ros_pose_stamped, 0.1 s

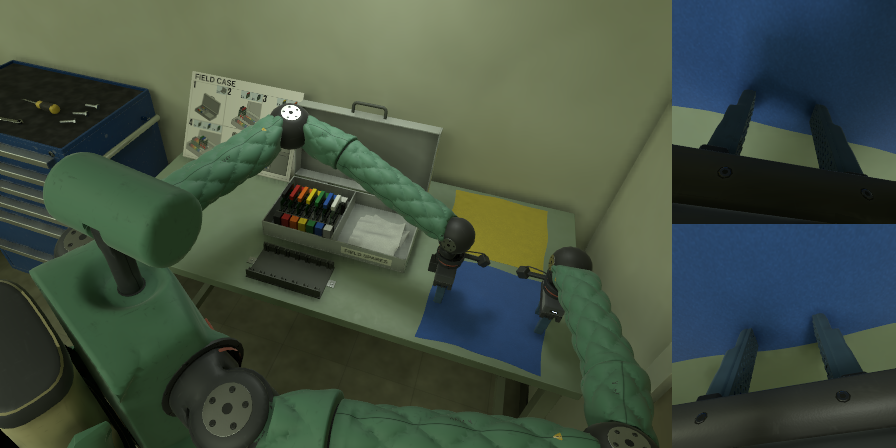R 826 -471 866, 0 0 -100, 91 41 0, 51. L 722 -235 866, 0 0 -100, -91 -41 0, 50. Base. Camera -61 -563 1835, 54 50 -68, 70 -71 3
right_pose: {position: {x: 0.8256, y: -0.4708, z: 0.8660}, orientation: {x: 0.545, y: 0.839, z: 0.001, w: 0.002}}
right_gripper: {position: 0.0508}
left_pose: {position: {x: 0.7215, y: -0.2347, z: 0.8659}, orientation: {x: -0.840, y: 0.543, z: -0.002, w: 0.001}}
left_gripper: {position: 0.0503}
base: {forward: 0.0000, left: 0.0000, turn_left: 0.000}

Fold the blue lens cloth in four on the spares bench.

right_pose: {position: {x: 0.8255, y: -0.4705, z: 0.8630}, orientation: {x: 0.545, y: 0.839, z: 0.001, w: 0.002}}
left_pose: {position: {x: 0.7208, y: -0.2348, z: 0.8627}, orientation: {x: -0.840, y: 0.543, z: -0.002, w: 0.001}}
base: {forward: 0.0000, left: -0.0001, turn_left: 0.000}
